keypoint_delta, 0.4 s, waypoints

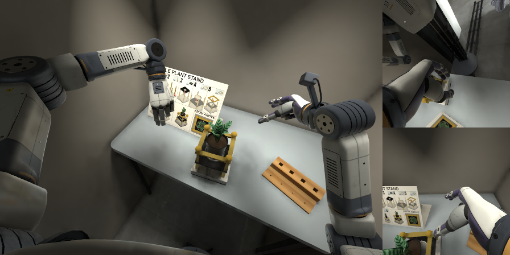R 264 367 399, -53 74 42, 62 1 78, 95, tips 15 -9 124, 23 99 127, 6 102 126, -10 40 66, -21 39 59. L -118 420 424, 0 100 0, -23 0 97, 36, tips 15 -22 124, 24 -72 125, 6 -72 125, -10 -40 66, -21 -39 60. Base. Camera 1499, 0 75 66, 100 0 0

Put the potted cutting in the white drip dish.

R565477542509496551537494510t500499500i500504499m500500500r500500500l501499499 L500500500499500504501500496t500500500i501500500m499500499r500500500l500500500
